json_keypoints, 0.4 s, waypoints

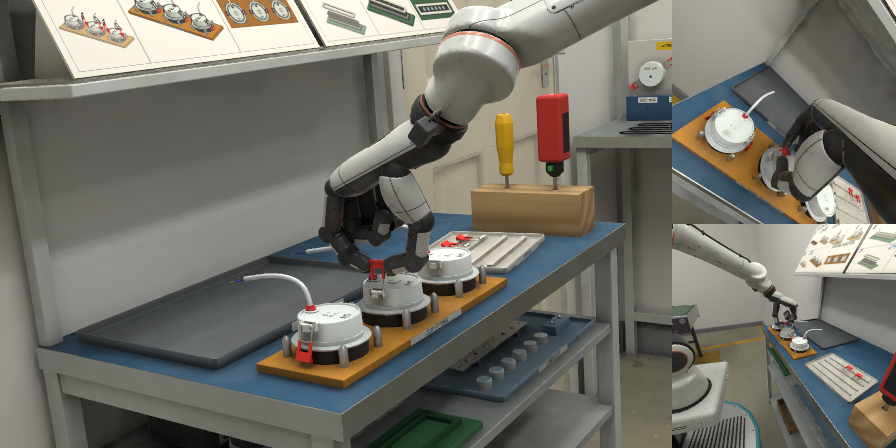R 517 217 74, 8 -8 -99, 97 24 6, 6, tips 24 45 155, 25 83 157, 9 62 102, -14 57 91, -30 56 82. Base. Camera -223 966 372, 72 -66 -22, -69 -72 -9
{"arm": {"points": [507.6, 227.5, 193.5, 504.8, 214.3, 73.6, 530.0, 220.5, 75.1], "thumb": [24.0, 45.4, 154.8], "index": [25.3, 83.4, 157.0], "middle": [9.2, 62.1, 102.5], "ring": [-13.8, 57.2, 91.0], "little": [-30.3, 56.0, 82.2]}, "base": [0.0, 0.0, 0.000]}

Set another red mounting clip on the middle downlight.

{"arm": {"points": [502.1, 252.5, 189.9, 499.7, 239.4, 70.0, 523.9, 245.4, 71.4], "thumb": [24.0, 46.5, 154.5], "index": [25.3, 82.5, 156.6], "middle": [9.2, 62.0, 102.3], "ring": [-13.9, 57.3, 90.8], "little": [-29.6, 56.0, 82.8]}, "base": [-0.1, 0.1, 0.000]}
